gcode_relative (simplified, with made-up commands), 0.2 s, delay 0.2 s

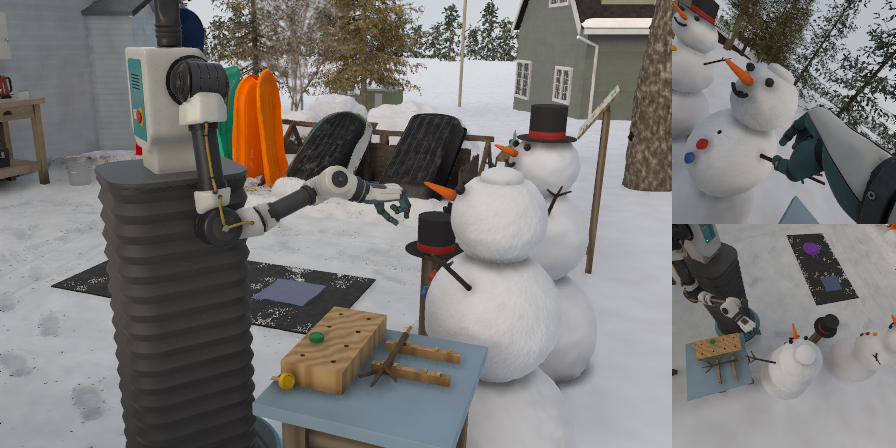R 492 -310 994, 51 -5 -86, 82 -29 50, 8, tips 15 30 124, 16 62 125, 6 43 74, -10 40 65, -21 39 59. Base. Camera -453 -1617 1451, 48 83 -28, 87 -50 0

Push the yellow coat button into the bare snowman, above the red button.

G91 G1 X-40.2 Y-11.4 Z-19.5 A2.5 B-0.4 C-6.9 S11.9
